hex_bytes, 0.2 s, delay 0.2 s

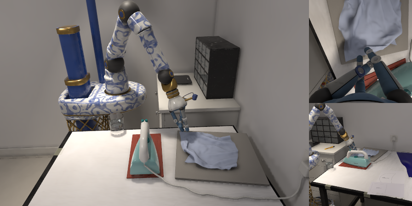R 127 539 830, 35 88 -32, -68 0 -73, 32, tips 0 34 130, 13 13 156, -18 8 156. Camera 618, -2 45 90, 100 4 0

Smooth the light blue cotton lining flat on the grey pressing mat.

9569488B478B81D8D8C80800800800800800800800800800
